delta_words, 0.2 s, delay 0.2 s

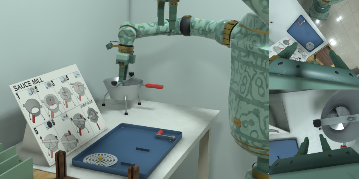R -48 433 1865, -10 99 3, 26 0 97, 37. L 105 141 1405, 0 100 0, 23 0 -97, 110. Base. Camera 612, 0 25 97, 100 -1 0

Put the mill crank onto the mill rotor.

R right 64 down 21 near 72 ccw 23 tipleft 7 L right 0 tipaway 0 B500500500
